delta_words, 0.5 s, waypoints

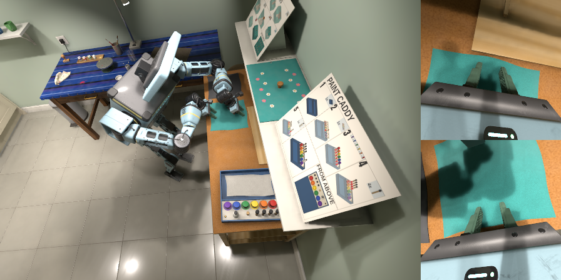R -102 1110 906, 59 81 2, 3 0 -100, 38. L 88 1110 910, 57 82 2, 4 0 -100, 39. Base. Camera 1127, -10 84 53, 99 12 0

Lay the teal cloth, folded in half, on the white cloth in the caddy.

R down 3 tipleft 1 close 7 L down 4 close 7
